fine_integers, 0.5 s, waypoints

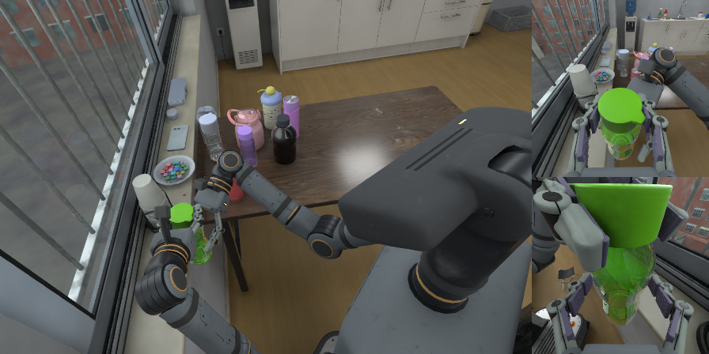R 537 69 228, -16 92 -35, 98 17 0, 90. L 547 52 319, 66 -67 -34, -71 -70 0, 54. Camera 104 240 865, 47 -51 -72, -79 -60 -8
53738,6943,22843,-13118,-15598,-9103,9018,54708,5183,31923,20937,-8709,14618,5433

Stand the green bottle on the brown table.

53676,6965,22810,-13092,-15574,-9126,2395,54694,5186,31955,20957,-8690,14631,4518
